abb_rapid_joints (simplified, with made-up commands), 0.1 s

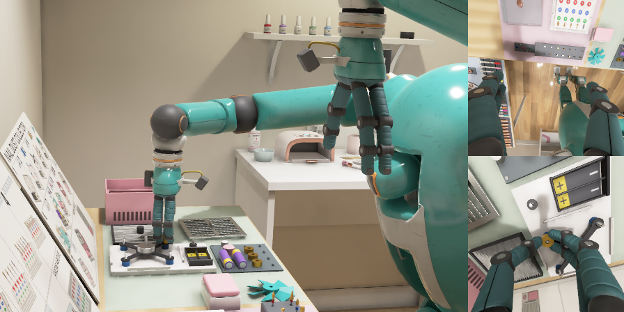R joints 86 53 -57 89 79 -94 -19, 550 -186 41, 0 0 -100, 32 95 0, 9, tips 0 -14 144, 12 11 146, -12 13 146. L joints 115 94 -56 114 -60 111 -35, 383 302 319, 0 0 -100, 0 -100 0, 126, tips 0 75 145, 12 -74 147, -12 -74 147. Torso joints 419. Base. Camera 746 1070 481, -25 -95 -21, -97 25 4
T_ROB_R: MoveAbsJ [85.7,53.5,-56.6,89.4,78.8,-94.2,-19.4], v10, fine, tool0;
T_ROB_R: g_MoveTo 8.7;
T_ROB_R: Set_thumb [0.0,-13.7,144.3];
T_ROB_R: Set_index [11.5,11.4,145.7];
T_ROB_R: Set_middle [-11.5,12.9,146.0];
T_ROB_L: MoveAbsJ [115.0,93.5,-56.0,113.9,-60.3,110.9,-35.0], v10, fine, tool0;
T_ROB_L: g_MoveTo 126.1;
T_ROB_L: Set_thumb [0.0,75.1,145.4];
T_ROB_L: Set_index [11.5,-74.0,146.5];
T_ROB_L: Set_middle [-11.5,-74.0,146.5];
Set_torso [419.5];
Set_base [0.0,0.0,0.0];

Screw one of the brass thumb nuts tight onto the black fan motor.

T_ROB_R: MoveAbsJ [85.3,53.3,-55.9,89.7,78.2,-94.6,-10.8], v30, fine, tool0;
T_ROB_R: g_MoveTo 0.0;
T_ROB_R: Set_thumb [0.0,2.9,136.4];
T_ROB_R: Set_index [11.5,-0.6,140.8];
T_ROB_R: Set_middle [-11.5,-1.7,140.0];
Set_base [0.0,-0.1,0.0];
